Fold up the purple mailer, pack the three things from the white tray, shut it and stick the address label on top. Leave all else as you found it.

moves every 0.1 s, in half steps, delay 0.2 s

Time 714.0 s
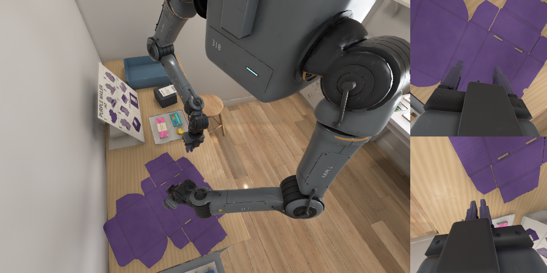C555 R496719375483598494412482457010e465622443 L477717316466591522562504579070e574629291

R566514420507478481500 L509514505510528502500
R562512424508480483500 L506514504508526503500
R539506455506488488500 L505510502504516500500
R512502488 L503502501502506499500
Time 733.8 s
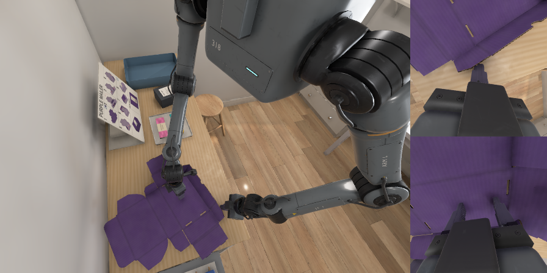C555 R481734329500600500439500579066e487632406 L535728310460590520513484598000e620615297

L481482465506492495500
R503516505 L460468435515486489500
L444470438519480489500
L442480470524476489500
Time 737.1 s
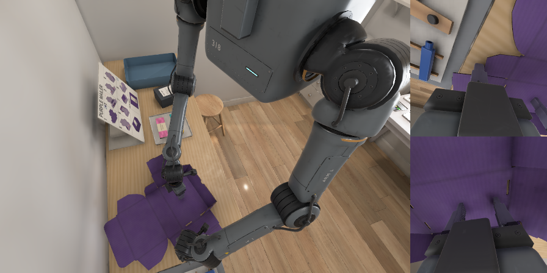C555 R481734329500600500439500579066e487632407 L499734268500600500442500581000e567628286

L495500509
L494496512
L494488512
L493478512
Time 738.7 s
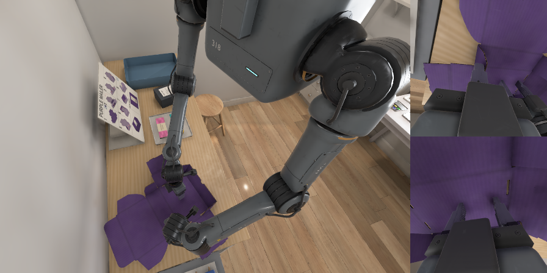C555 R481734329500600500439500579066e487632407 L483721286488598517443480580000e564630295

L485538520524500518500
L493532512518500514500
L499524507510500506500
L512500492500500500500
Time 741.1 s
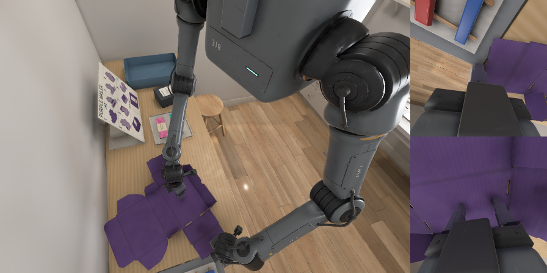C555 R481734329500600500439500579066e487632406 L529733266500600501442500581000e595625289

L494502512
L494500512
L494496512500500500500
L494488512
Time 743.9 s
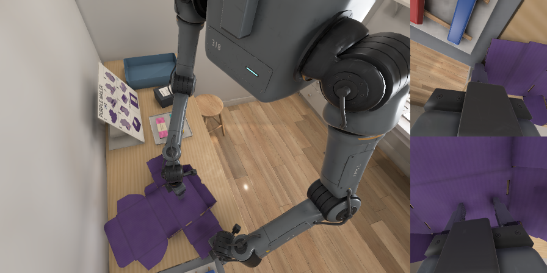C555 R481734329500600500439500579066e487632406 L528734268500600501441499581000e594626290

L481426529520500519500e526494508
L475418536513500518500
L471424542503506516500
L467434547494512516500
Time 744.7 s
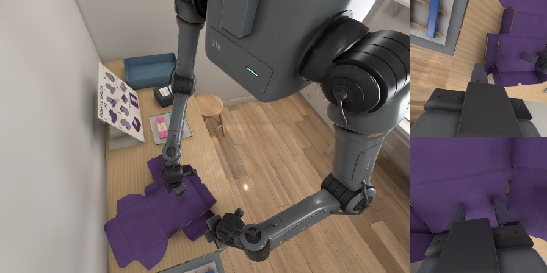C555 R481734329500600500439500579066e487632406 L517707283479597509454482587000e605623295

L463490557483524506500
L473500541486518504500
L477504535487516502500
L481500529487518502516
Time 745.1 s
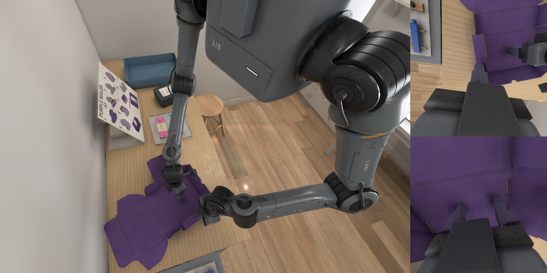C555 R481734329500600500439500579066e487632406 L508704296475597500473493596000e606623295

L495480498494524501500
L505460464496532497530
L497472457498534496500
L477496465502532495540
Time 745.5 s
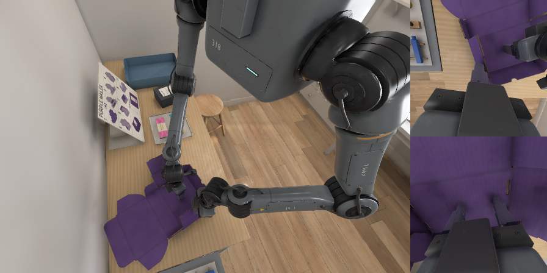C555 R481734329500600500439500579066e487632406 L506700297475597498492501600000e604622290

L455518470502532495540
L443528474501534493540
L440532475503536492530
L440534475504536494532
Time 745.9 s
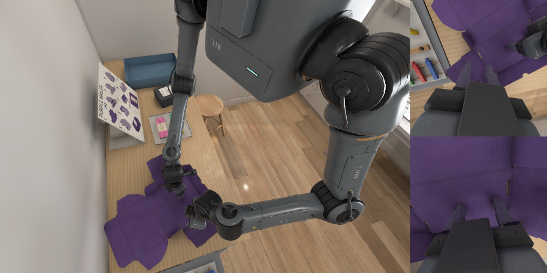C555 R481734329500600500439500579066e487632406 L498701291478597503515500599042e595625288

L445540477502534495500
L452550483502534495516
L471570494505534496500
L492582502505530496500
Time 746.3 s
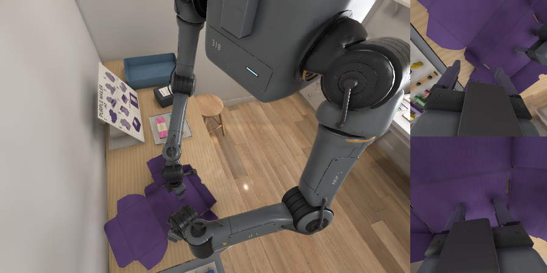C555 R481734329500600500439500579066e487632406 L484711285485598511544496590094e570626282

L504556503502518499500
L503518501
hold
hold
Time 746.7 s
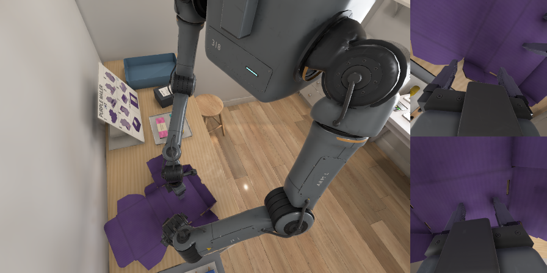C555 R481734329500600500439500579066e487632406 L483723286489598516557493582094e562625281

L522494509498510501500
L542484520498522501500
L557472526501528497500
L564464532507528492500
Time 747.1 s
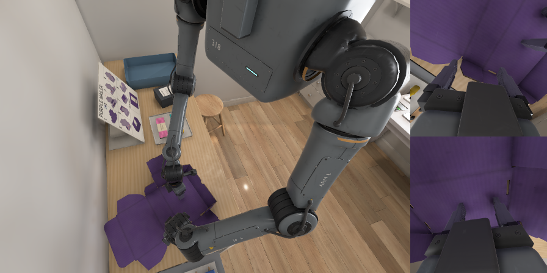C555 R481734329500600500439500579066e487632406 L487721287489598515563495578094e566625280

L575472542512526488500
L581488546515524484500
L582510547514520482500
L574526545511514486500
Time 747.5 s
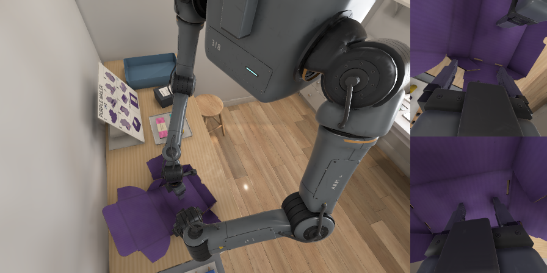C555 R481734329500600500439500579066e487632406 L500713294498597522576488563094e574624278

L552532531503508496500
R504516505 L523526511495502504496
R510510498500504500500 L499514498494498507500
R515494489500506500497 L488510493494498507490
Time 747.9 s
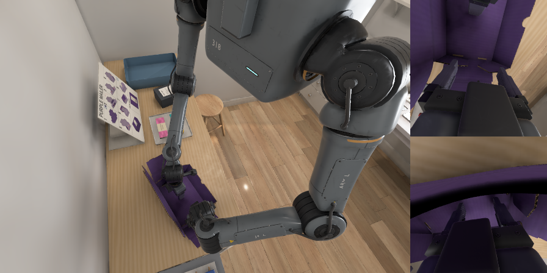C555 R481734329500600500439500579066e487632406 L510716300499597523581487557093e581624279

R515456491495506504500 L481512493494498510500
R509412500493502512495 L482510495492500511500
R501396517492500515500 L486510498494500507500
R496396520489500514496
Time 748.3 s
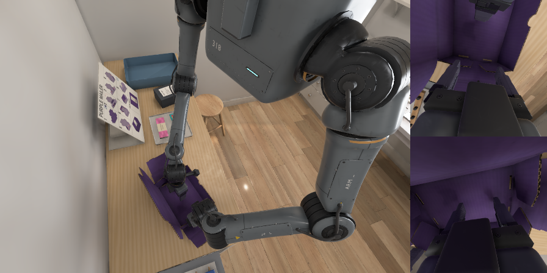C555 R483724328496600497441500581064e487633413 L506716298490598517581498558083e585623278

R480412534489500514500
R460432552491500513500
R441460568493500512500e449474579 L499512503501498497500
R429486575494502510500e454470581
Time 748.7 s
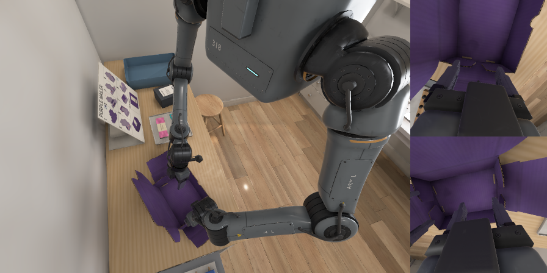C555 R480706333486599490441501581060e482631425 L505716298489598516582500558083e585623278

R422498579495500509500
R423500581495500509500
R424500578494500507500 L503512501
R424500578494500507500
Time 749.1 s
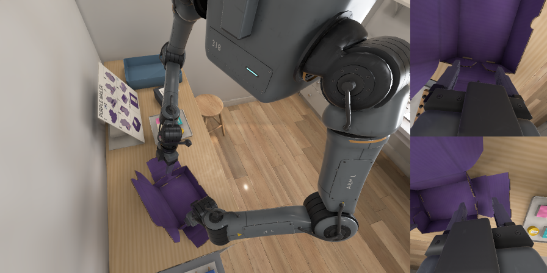C555 R463703352478596485442500581060e472623447 L505716298488598515581501558083e586623278

R430506573495500509500
R438516565494500507500e470458545
R460544541
R482566517499500503500
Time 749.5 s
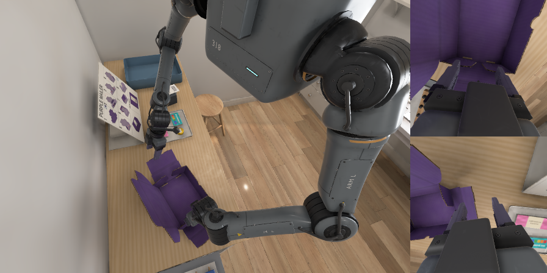C555 R448704367473594480442500581060e467614460 L505716298488598515581501558083e586623278

R497548504
R501516502
hold
hold
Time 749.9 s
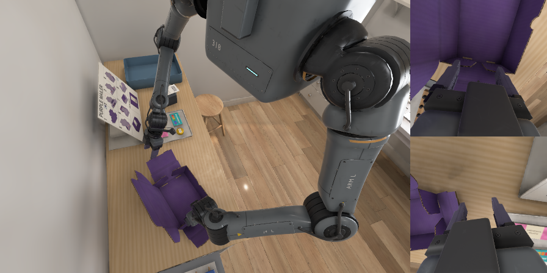C555 R445713370472594480442500581060e467615458 L505716299488598515581501558083e586623278

R526478466499500503500 L504512500499500498494
R549458435495498504500 L505514502498500501487
R558462422497498504500 L507516501
R555474425e501530446 L510516502501498497480
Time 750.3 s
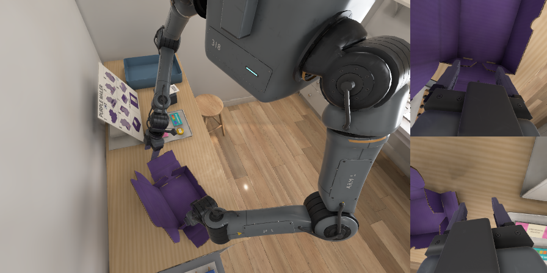C555 R449709363470593478441500581060e468616456 L504716299487598514581503558083e586623278

R555486425e499532436 L509518505
R554496428500500500500e500530434 L509520505502500495474
R543506446495500503500 L511522504
R528512467490500507500 L511522504504498494471
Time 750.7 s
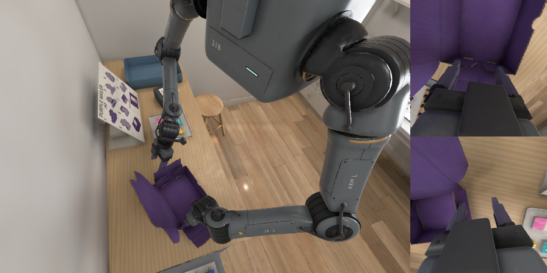C555 R460705349470593478441500581060e468621447 L504716299486598514581503558083e587623278

R518520478484500508500 L507518506504498494500
R517528479481500507500 L504514503502500495500
R515532484478502506500
R512536488478502506500
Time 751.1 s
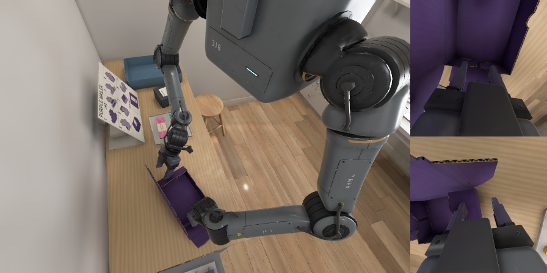C555 R465709341464588468442506581060e467624437 L506718299489598516581499558050e585623279

R510534493481500507500
R509532496484500508488
R512526492486502509500
R513522490491502513478
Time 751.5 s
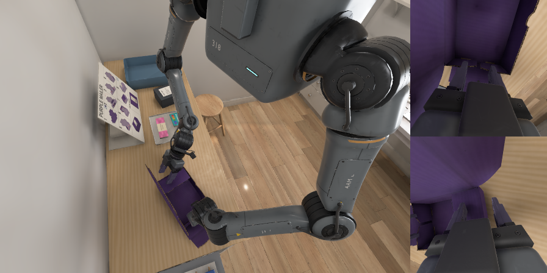C555 R467716338459580456442515580060e471627435 L506718299489598516581499558050e585623279

R507526497503502516500
R499534507516500519500
R494534510523500520500e524514449
R494528512527500520500e523512445
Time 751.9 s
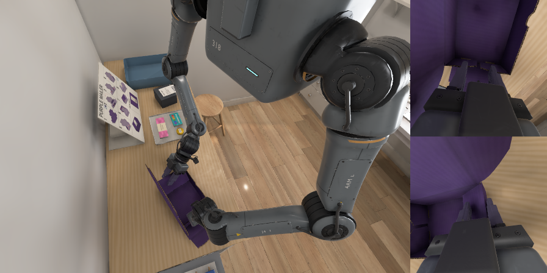C555 R468721337449574456441508581038e477630428 L506718299490598516581499558050e585623279

R493518512531500519500
R494512512530502517490
R495506509519502511500
R494502510506500504473
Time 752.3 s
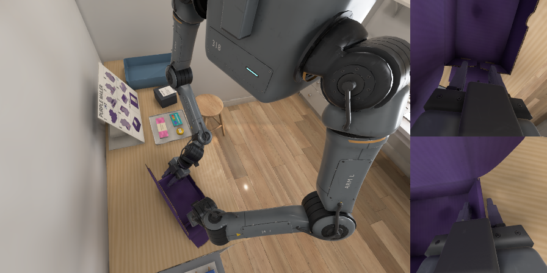C555 R467725339440574469442485580038e481632419 L506718299490598516581499558050e585623279

R493502512503500501500
R493502512
R494504510
hold
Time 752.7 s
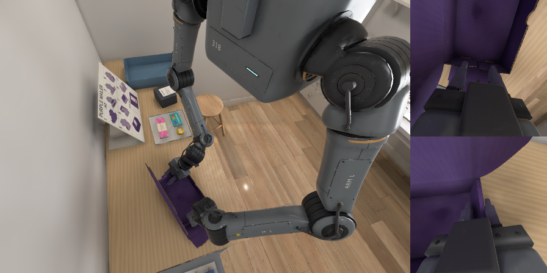C555 R466725340438573472442482579018e482632418 L505718299490598516581499558050e584623279

R502508504504502503500
R501510502500502500500
R501518502499502498490
R503526501497502499500
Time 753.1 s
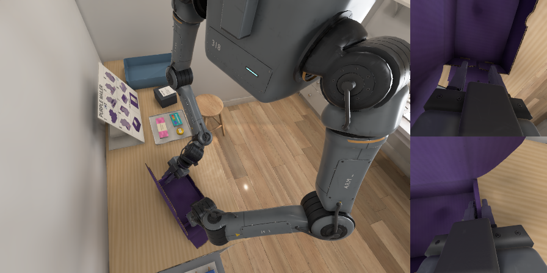C555 R466725340439574470442484580017e481632419 L505718299490598516581499558051e584623279

R503534501496500497500
R504540500496500495500
R504536500491502491500
R506534499487500491495 L507510501
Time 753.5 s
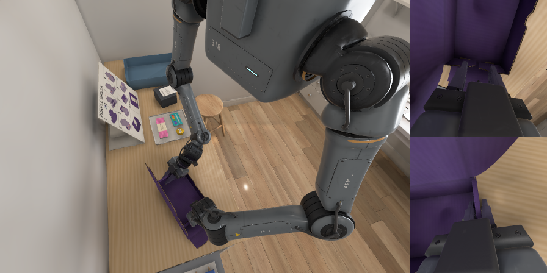C555 R466727340441574467441490580016e482632420 L505718299490598516581499558050e584623279

R505534502493500494500
hold
hold
hold
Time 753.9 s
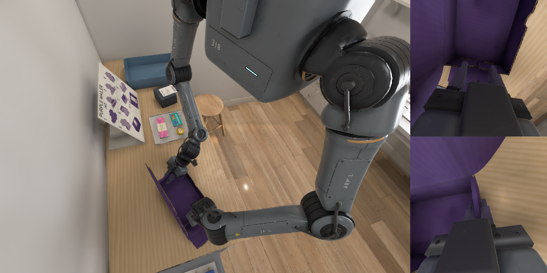C555 R466728340446574460442501581014e481631424 L505718299490598516581499558050e585623279

hold
hold
R503516501 L513486498494486505496
R501512502 L516460497488474512493
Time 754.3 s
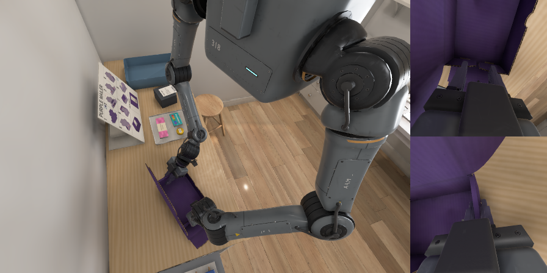C555 R466729340447576462441500581014e480631424 L505718299490598516581499558050e585624279

R503510501 L517446494485470516500
L512448488485468516500
L516458477489466514500
L520468462492466511500
